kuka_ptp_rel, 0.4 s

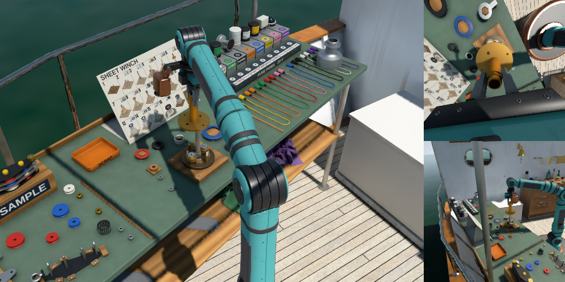R joints 14 -1 81 0 100 -97, 618 -140 298, -1 0 -100, -99 12 1, 32. Base. Camera -468 518 1168, 64 -43 -64, -56 -83 0

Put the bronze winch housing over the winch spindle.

PTP_REL {A1 0.51, A2 -0.20, A3 0.70, A4 0.00, A5 -0.50, A6 -0.51}
GRIP(21.7)
